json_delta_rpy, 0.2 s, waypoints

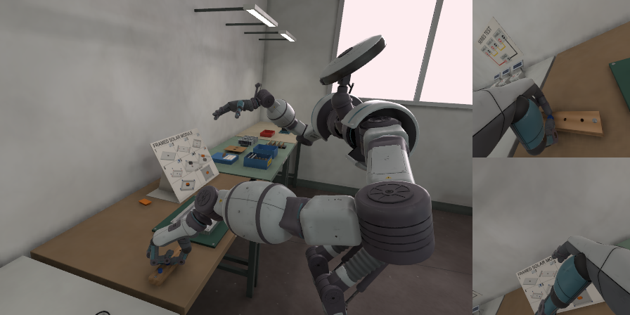R 609 -339 1165, 49 76 -43, 82 -57 -9, 119, tips 21 -14 152, 30 130 154, 6 130 155. L 743 400 819, 9 2 -100, -97 -21 -9, 0, tips 24 -43 132, 27 -73 135, 9 -54 92. Camera 549 1076 1385, 0 -95 -30, -100 -1 4

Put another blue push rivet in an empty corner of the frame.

{"right": {"position": {"x": 0.3, "y": 0.2, "z": -0.1}}, "left": {"position": {"x": 0.0, "y": 0.0, "z": 2.0}, "thumb": {"thumb_x": 0.0, "thumb_y": -1.1, "thumb_z": -0.6}, "index": {"index_x": 0.8, "index_y": 5.6, "index_z": -1.7}, "middle": {"middle_x": 0.0, "middle_y": 1.0, "middle_z": -3.6}}}
